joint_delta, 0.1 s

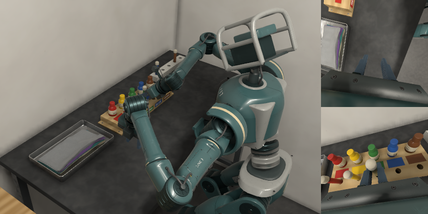R joints 100 15 -103 109 -134 85 103, 519 -4 94, 76 -3 -65, -4 -100 0, 15. L joints 118 97 -89 127 -70 100 -56, 307 361 171, 17 -20 -96, -98 1 -18, 38. Torso joints 294. Base. Camera -274 1147 1031, 42 -69 -58, -84 -54 4

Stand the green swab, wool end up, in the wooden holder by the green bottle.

R499501499501498499501498 B500500500
